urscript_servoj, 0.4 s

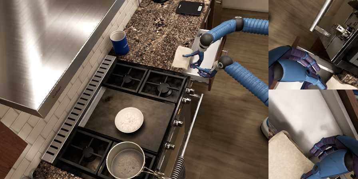R joints 70 62 -41 101 64 -99 -117, 801 -569 906, 71 -43 -55, -40 40 -83, 84, tips 15 -8 142, 23 92 142, 6 92 142, -11 93 138. L joints 105 -2 -87 75 -94 60 22, 802 -415 953, 47 -82 -32, 23 -23 95, 31, tips 15 -19 144, 23 -64 142, 6 -64 142, -11 -65 137. Torso joints 207. Camera 1418 565 2310, -9 -61 -79, -92 36 -17
servoj([1.2262, 1.0743, -0.7106, 1.7549, 1.1138, -1.7355, -2.0477]) # right
rq_move(70) # right
set_thumb([0.015, -0.008, 0.142]) # right
set_index([0.023, 0.092, 0.142]) # right
set_middle([0.006, 0.092, 0.142]) # right
set_ring([-0.011, 0.093, 0.138]) # right
servoj([1.8375, -0.0370, -1.5113, 1.3043, -1.6434, 1.0470, 0.3852]) # left
rq_move(187) # left
set_thumb([0.015, -0.019, 0.144]) # left
set_index([0.023, -0.064, 0.142]) # left
set_middle([0.006, -0.064, 0.142]) # left
set_ring([-0.011, -0.065, 0.137]) # left
set_torso([0.207])

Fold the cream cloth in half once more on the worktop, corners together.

servoj([1.2397, 1.0537, -0.6919, 1.6976, 1.2113, -1.7895, -2.0560]) # right
rq_move(79) # right
set_thumb([0.015, -0.006, 0.143]) # right
set_index([0.023, 0.090, 0.142]) # right
set_middle([0.006, 0.090, 0.142]) # right
servoj([1.8376, -0.0364, -1.5113, 1.3052, -1.6436, 1.0470, 0.3857]) # left
set_thumb([0.015, -0.018, 0.144]) # left
set_index([0.023, -0.065, 0.142]) # left
set_middle([0.006, -0.065, 0.142]) # left
